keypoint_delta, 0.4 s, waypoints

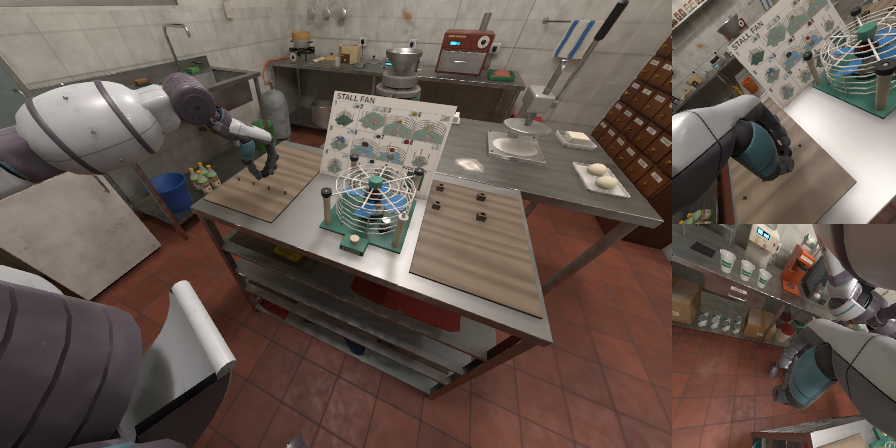R 637 211 -64, 0 100 0, -76 0 -64, 36, tips 21 30 153, 30 86 155, 6 86 155. L -222 369 604, 0 100 1, -64 0 -77, 20, tips 21 -38 153, 30 -77 154, 6 -78 155. Base. Head 45 45. Camera 495, 0 70 71, 100 0 0

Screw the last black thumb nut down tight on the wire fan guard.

R500500500504499503497499497t499500500i500500500m500500500 L631463433517500505482500491t501486496i500507498m500506498 B500500500 E499500
